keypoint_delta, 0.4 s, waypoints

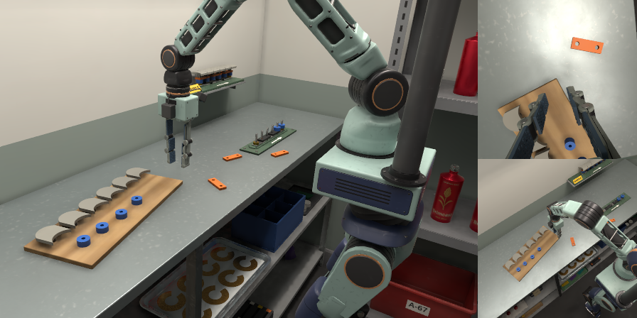R -148 441 1053, 0 100 0, 86 0 -51, 38. Base. Camera 531, 2 38 92, 100 -6 0

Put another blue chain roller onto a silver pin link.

R416509377500501499500501499 B500500500
